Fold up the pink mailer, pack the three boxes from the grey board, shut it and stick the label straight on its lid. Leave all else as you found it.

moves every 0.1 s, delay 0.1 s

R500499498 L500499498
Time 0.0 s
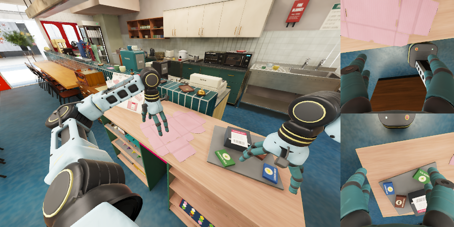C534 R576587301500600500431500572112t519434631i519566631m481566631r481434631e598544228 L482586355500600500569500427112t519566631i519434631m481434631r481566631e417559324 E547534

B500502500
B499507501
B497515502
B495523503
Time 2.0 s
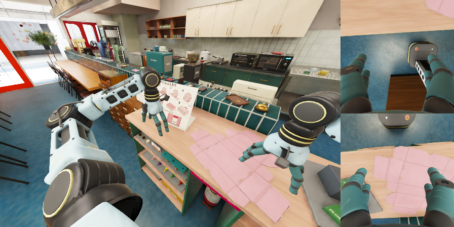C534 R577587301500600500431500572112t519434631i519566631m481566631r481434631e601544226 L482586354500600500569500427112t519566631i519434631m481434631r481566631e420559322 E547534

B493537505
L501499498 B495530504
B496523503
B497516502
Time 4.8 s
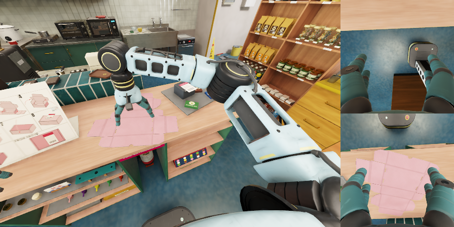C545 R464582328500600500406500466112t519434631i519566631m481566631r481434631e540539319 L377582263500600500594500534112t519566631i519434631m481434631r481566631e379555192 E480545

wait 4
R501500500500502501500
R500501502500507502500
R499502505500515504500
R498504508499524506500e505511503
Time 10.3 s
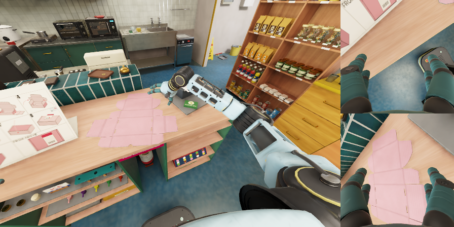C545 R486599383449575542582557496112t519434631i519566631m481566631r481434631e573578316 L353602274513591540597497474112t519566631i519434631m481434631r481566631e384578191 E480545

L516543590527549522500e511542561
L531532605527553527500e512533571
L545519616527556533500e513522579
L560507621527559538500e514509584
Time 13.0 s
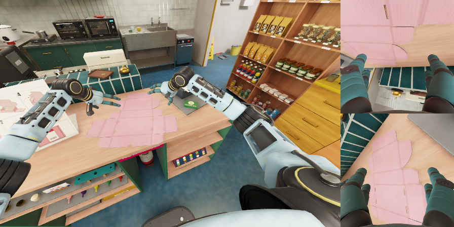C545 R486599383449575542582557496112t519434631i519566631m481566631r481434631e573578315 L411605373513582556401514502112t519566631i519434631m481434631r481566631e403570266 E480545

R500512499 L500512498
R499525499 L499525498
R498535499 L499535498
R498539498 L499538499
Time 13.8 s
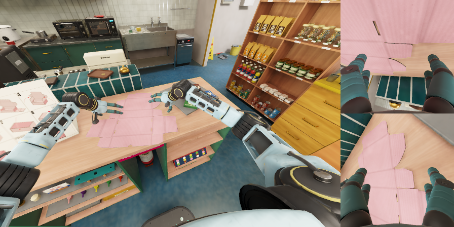C545 R486614383449575542582557496112t519434631i519566631m481566631r481434631e573584312 L411620373513582556401515502112t519566631i519434631m481434631r481566631e404576265 E480545

R500511490500498500500 L502511483498497500500
R501505484500496500500 L503505471497495500500
R501502479500494500500 L504502460495493499500
R502501477500493500500 L505500455494492499500
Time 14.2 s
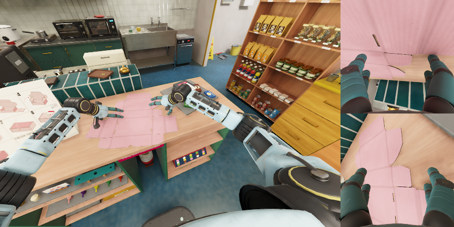C545 R486618380448575541582557498112t519434631i519566631m481564632r481434631e574585311 L411624367511583555401514498112t518566631i519434631m481434631r481566631e402579261 E480545

R502501477500492500500m500503499 L506500454493492499500e476503472
R502501477499492500500e513498496 L508500454493491499500
R503501476499491500500m500504499 L509500455492491498500
R504501476499490500500m500504498 L510500455492490498500
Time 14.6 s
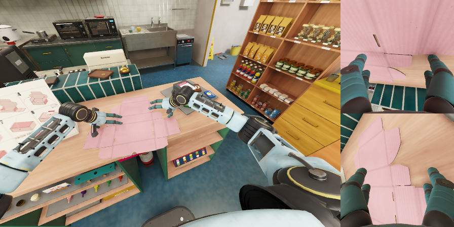C545 R486618373445576536582557505112t519434631i519566631m481564632r481434631e578586310 L413624353507586550402515488112t518566631i519434631m481434631r481566631e394581252 E480545

R505501476499490500500m500504498 L511500455492490497500
R505501477499490501500m500505498 L512500456492490497500
R505501478500490501500 L512500459493491497500
R505501480500491501500 L511500464493493498500
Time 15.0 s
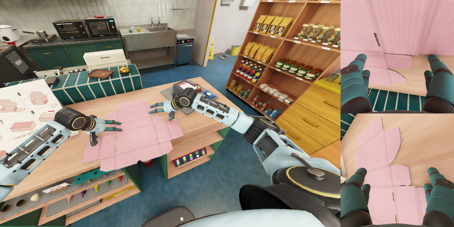C545 R487618366442576530581557514112t519434631i519566631m481565631r481434631e583585308 L417624339504590544404516476112t518566631i519434631m481434631r481566631e389581244 E480545

R505501483499492500500 L510500471494494498500
R504501487499494500500t500506500i500494500m500497499r500506500 L508499477495495498500
R503498491t500512500i500488500m500489500r500512500 L506496485
R501494495t500511500i500489500m500489500r500511500 L504492490
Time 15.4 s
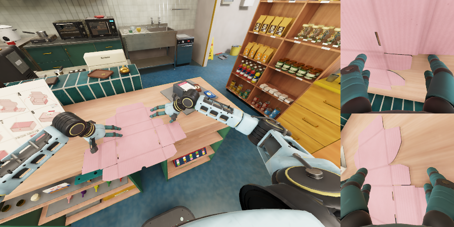C545 R489618361440576525580557521109t519438631i519563631m481564631r481437631e586584307 L420624330503592539406516469112t518566631i519434631m481434631r481566631e386581240 E480545

R500486500t500511500i500489500m500489500r500511500 L505485492499499500500
R498481506500500501500t500511500i500489500m500489500r500511500 L509481490500499501500
R497482515498500505500t500511500i500489500m500489500r500511500 L524485483499499503500
R496486524496501510500t500511500i500489500m500489500r500510500 L540493474499498506500
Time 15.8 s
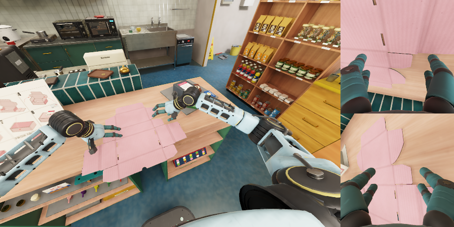C545 R489614362439575524579557521079t519453631i519549632m481549631r481451632e586584307 L422620327502593538407516467112t518566631i519434631m481434631r481566631e386580239 E480545

R495492532494502515500t500504500i500490500m500489500r500510500 L553500468498497508500
R496496537493503518500t500504500i500496500m500496500r500504500 L558504464498497509500
R496499539493503520500t500503500i500496500m500496500r500504500 L561505463498497509500
R496500539492504521500i500496499m500496499r500504499 L558506464499497508500
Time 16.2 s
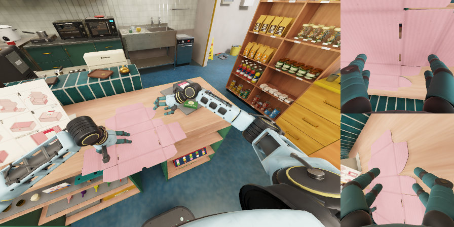C545 R487611372428567520570570515063t519461631i519539632m481540632r481460632e582585309 L437620318493593536407507464112t519566631i519434631m481434631r481566631e388582243 E480545

R496500540492504521500t500510499i500484498m500484498r500516498 L545511471499497506500
R496500540492504521500t500503499i500495499m500495499r500505499 L529516479499498504500
R495500540493504521500t500498500i500503500m500503500r500497500 L515514488
R494502537493504520500
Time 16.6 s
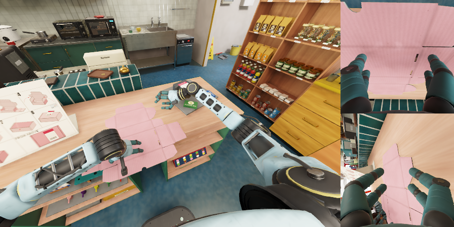C545 R485611385415550517552585506047t519467631i519530630m481531630r481469630e573588310 L451624309486593535408500461112t519566631i519434631m481434631r481566631e395587249 E480545

R491508524495503515500 L502505497
R489514510 L500505498
R491513501 L500506498
L500506499
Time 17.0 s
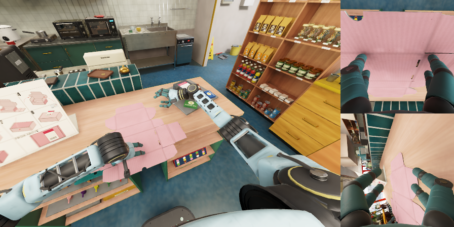C545 R482613393409537517538593499058t519463631i519537631m481537631r481463631e562589312 L452626308485593534408500461112t519566631i519434631m481434631r481566631e396588249 E480545

L500506499
L500506499
L500505499
hold
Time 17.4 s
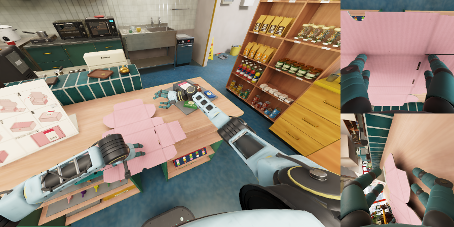C545 R481615393409537517538593499058t519463631i519537631m481537631r481463631e561589312 L452628308486593534408500461112t518566631i519434631m481434631r481566631e396589249 E480545

hold
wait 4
R499499498
Lt500499500
hold
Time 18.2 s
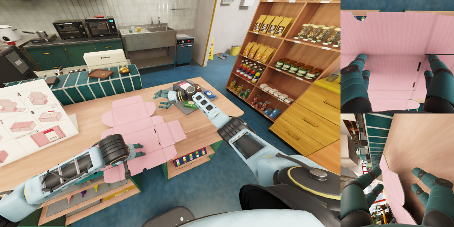C545 R481615393409537517538593499058t519463631i519537631m481537631r481463631e561590312 L452628308486593534408500461112t518566631i519434631m481434631r481566631e396589249 E480545

hold
hold
R494506497504500501500
R488511494507500503500
